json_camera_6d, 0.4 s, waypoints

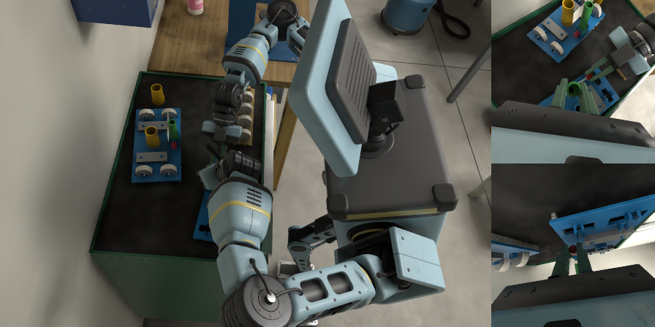R -87 1 1152, -17 96 21, 98 19 -3, 14. L -95 18 1023, -40 2 92, 81 -46 36, 22. Base. Camera 1023, 7 -54 -84
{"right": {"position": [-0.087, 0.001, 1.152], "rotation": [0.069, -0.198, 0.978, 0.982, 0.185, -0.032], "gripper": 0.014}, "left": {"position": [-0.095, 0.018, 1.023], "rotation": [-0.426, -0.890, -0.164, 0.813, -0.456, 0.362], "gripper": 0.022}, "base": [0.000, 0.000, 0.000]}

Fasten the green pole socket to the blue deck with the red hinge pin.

{"right": {"position": [-0.086, 0.001, 1.152], "rotation": [0.069, -0.200, 0.977, 0.982, 0.185, -0.032], "gripper": 0.000}, "left": {"position": [-0.098, 0.035, 1.026], "rotation": [-0.440, -0.853, -0.279, 0.815, -0.510, 0.276], "gripper": 0.000}, "base": [0.000, 0.000, 0.000]}
